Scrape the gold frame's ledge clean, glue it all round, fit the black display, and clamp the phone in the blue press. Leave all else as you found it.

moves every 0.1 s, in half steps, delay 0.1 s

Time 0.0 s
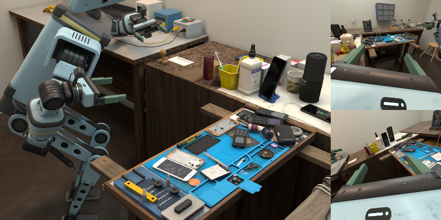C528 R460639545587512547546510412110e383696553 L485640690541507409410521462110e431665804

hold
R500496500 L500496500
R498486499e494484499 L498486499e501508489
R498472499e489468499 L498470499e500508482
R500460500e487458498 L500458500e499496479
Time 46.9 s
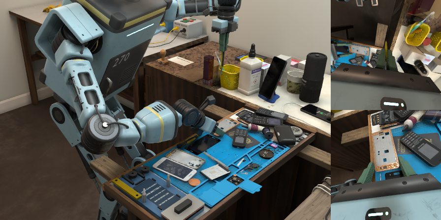C528 R546691565555564554570500429066e453650492 L556638628499600500571501570006e559607704

L510542398e536502408
L513544397498500499500e529500409
L513544400e522506409
L513544402
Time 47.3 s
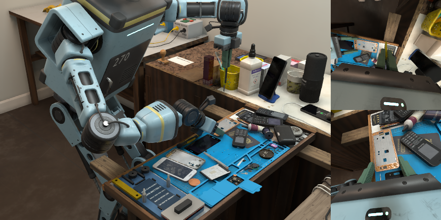C528 R546691565555564554570500429066e453649491 L558647606500600501572500570006e567607683

L511550414
L509552431
L508550461
L504542487
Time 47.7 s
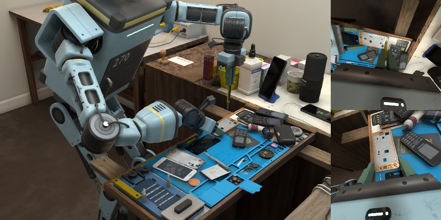C528 R546691565555564554570500429066e453649491 L559657589500600500572500570006e570611666

L502526501
hold
hold
L500500500
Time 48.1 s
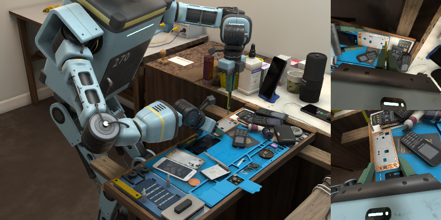C528 R546691565555564554570500429066e453649491 L560662589500600500572500570006e569614665

L499502502
L497512505
L495522511
L496526509
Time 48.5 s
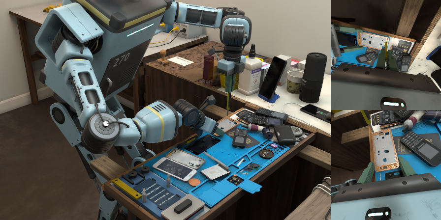C528 R546691565555564554570500429066e453649491 L559663589500600500572500570006e569615665

L496524503
L486516487
L473510473
L460510458e499504457
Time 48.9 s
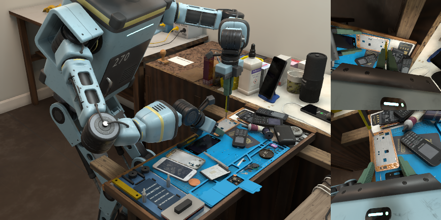C528 R546691565555564554570499428066e453649491 L557666589501600501571499570006e569617665

L454510453e498504450
L451510449
L448510448498500504500
L448510448
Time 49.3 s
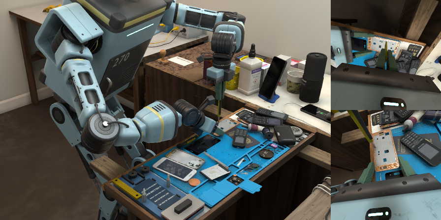C528 R546691565555564554570499429066e453649491 L548666579501600501571498570006e569617654

L450510451
L457510457
L464510465
L477510478
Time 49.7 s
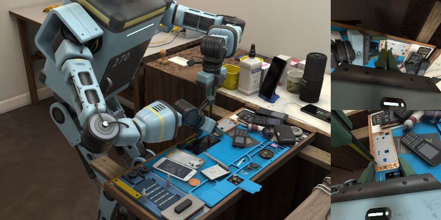C528 R546691565555564554570499429066e453649491 L539666570501600501571498570006e566618642

hold
hold
hold
L510512512
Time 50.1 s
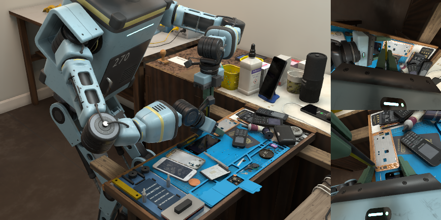C528 R546691565555564554570499429066e453649491 L538666569501600501571498570006e565618639

L526512528
L542514545e513496555
L551514554
L556512559
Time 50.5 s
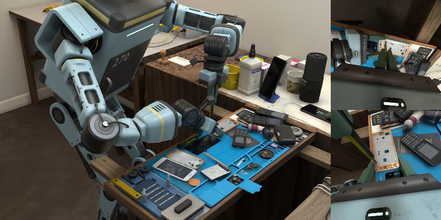C528 R546691565555564554570499429066e453649491 L543666574499600498572503570006e567618646

L560512560
L558512559
L554512558
L549512551
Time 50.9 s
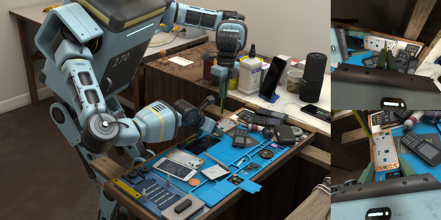C528 R546691565555564554570499429066e453649491 L554666585499600498572502570006e569617660

L540514542
L524514528
L510514512
L495514496
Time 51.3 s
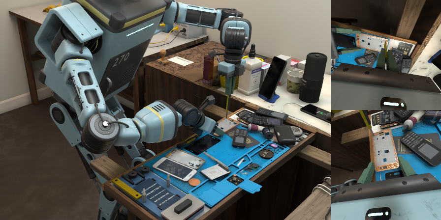C528 R546691565555564554570499429066e453649491 L560666591498600497572504570006e569617669

L479514479
L462514464e501502447
L449514450
L442514445
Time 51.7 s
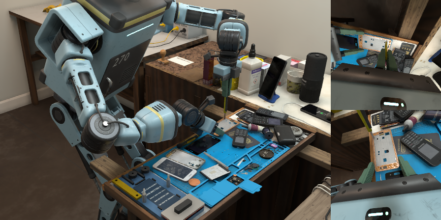C528 R546691565555564554570499429066e453649491 L555666586502600501571498570006e569616662

L441514442
L443514443
L446514447
L450514451
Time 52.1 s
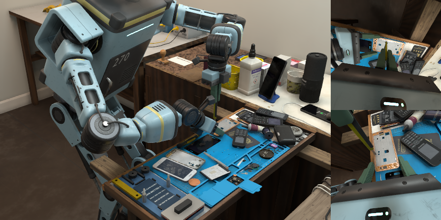C528 R546691565555564554570499429066e453649491 L544666575502600502571497570006e568618648

L458512459
L474512476
L490512493
L510512512e505502522
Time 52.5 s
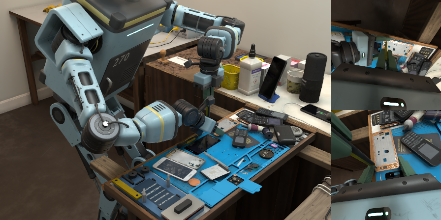C528 R546691565555564554570499429066e453649491 L538666569502600501571498570006e565619639

L524512528e510502543
L542512543e512500553
L552512552
L557512557
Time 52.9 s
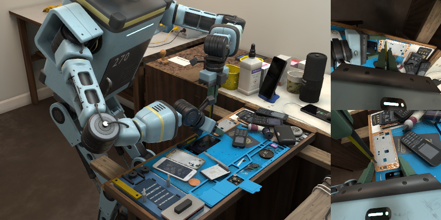C528 R546691565555564554570499429066e453649491 L543666574499600498572503570006e567618647

L558512559
L558512559
L554512558
L548512552
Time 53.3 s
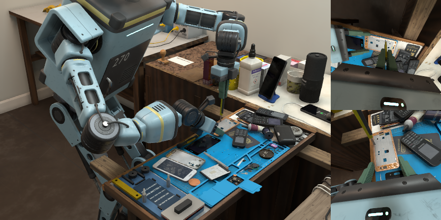C528 R546691565555564554570499429066e453649491 L554666585499600498571502570006e569618660

L540512542
L525512526
L510512512
L495512496e503494481
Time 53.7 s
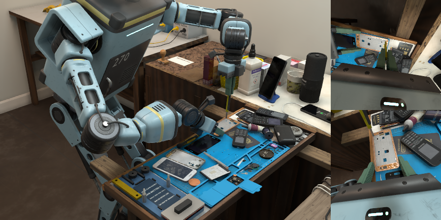C528 R546691565555564554570499429066e453649491 L560666591497600497572504570006e569617669

L479512479
L462512464
L449512450
L445512444
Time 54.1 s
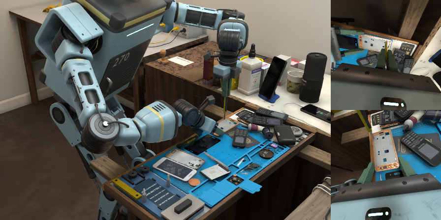C528 R546691565555564554570499429066e453649491 L555666586502600501571498570006e569616662

L443512443
L441512442
L446512447
L452512452
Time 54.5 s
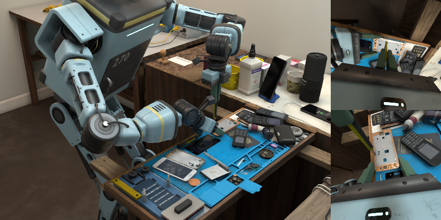C528 R546691565555564554570499429066e453649491 L544666575502600501571498570006e568618649

L459512460e489504459
L474512476
L490512493
L510512512
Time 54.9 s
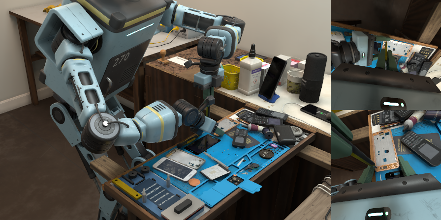C528 R546691565555564554570500429066e453649491 L538667569502600501571498570006e565618639

L524512528
L542510543
L552510552
L557510557
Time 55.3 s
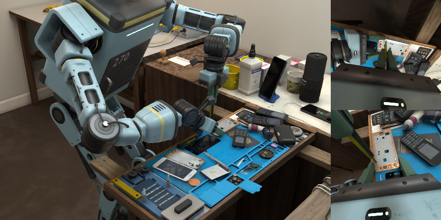C528 R546691565555564554570500429066e453649491 L543667574499600498572502570006e567618647

L556510559
L556510559
L552510557
L549510551e500490549
